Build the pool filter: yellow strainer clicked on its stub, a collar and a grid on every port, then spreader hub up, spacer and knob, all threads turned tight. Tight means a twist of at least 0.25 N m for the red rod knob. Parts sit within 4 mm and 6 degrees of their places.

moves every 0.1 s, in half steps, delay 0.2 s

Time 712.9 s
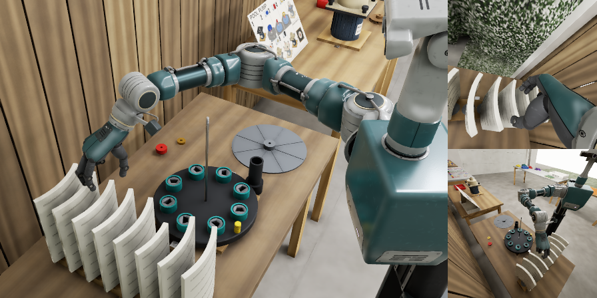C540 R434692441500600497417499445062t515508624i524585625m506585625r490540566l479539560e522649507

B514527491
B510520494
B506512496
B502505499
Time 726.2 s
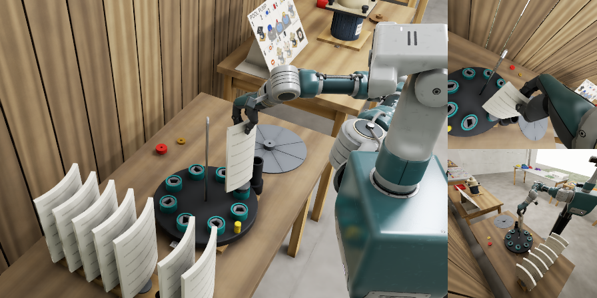C540 R518701507500600500431500572007t515536623i524557625m506557624r490543556l478542551e619656494

R501510494
R501510494500500502500
R501510496502500502500
R501508496
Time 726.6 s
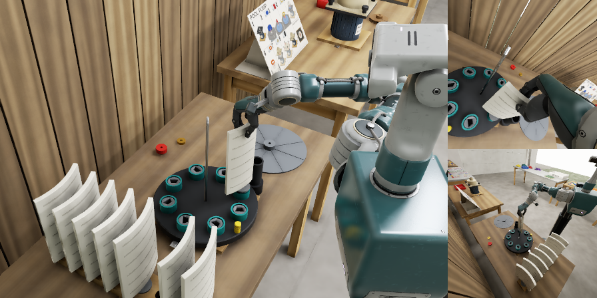C540 R518703506499600501431499572007t515536623i524557625m506557624r490543556l478542551e620657493

R501508496
R501508496
R500498498
hold
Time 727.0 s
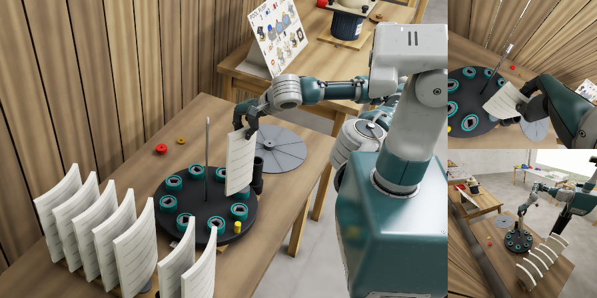C540 R519704505498600502431497572007t515536623i523557625m506557624r490543556l478542551e620657493

hold
hold
hold
hold
R500502498t503533483i496481491m499483491
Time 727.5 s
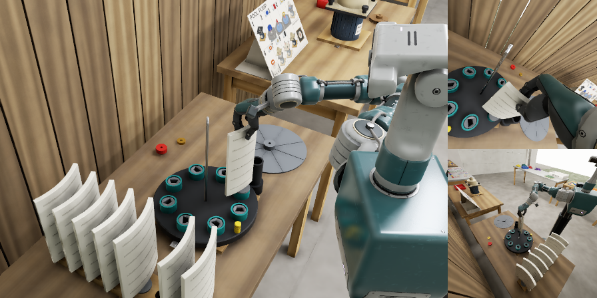C540 R519704505499600502431498572007t515536623i523557625m506557624r490543556l478542551e620656493

Rt500508497i499495498m500496498
Rt501499500i502500500m502501500
R500498500t502499500i505501500m503502500
R500486498t500499500i501502500m501502500
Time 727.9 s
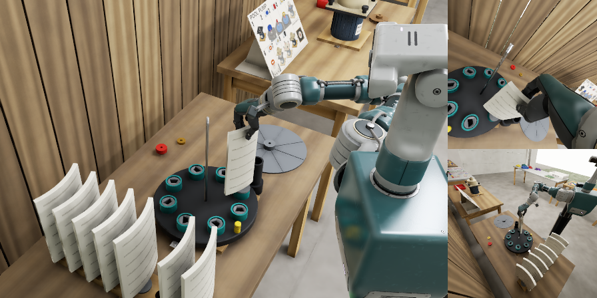C540 R519704505498600502431498572008t514535623i519558625m502557624r490543556l478542551e620656493

R500472498t500499500i501502500m501502500
R497450496t500494500i500507500m501507500r500499502l500499501
R492434499t500491500i500509500m500509500r500499504l500499503e492500510
R470434505500496500500t500493501i500507500m500507501e468498524
